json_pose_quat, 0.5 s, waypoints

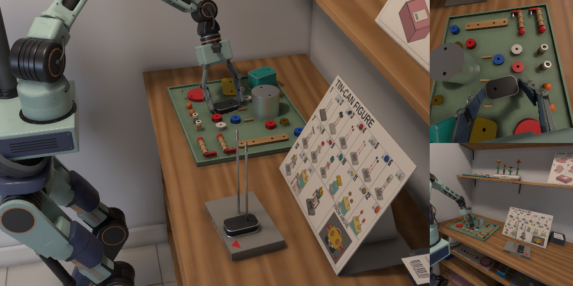R 542 175 36, 12 -42 -90, -96 -28 0, 92. Base. Camera 222 -1551 1012, 14 83 -54, 98 -18 -4
{"arm": {"position": [0.542, 0.175, 0.036], "rotation": [0.133, 0.780, -0.585, 0.180], "gripper": 0.092}, "base": [0.000, 0.000, 0.000]}

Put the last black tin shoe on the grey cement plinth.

{"arm": {"gripper": 0.068}}
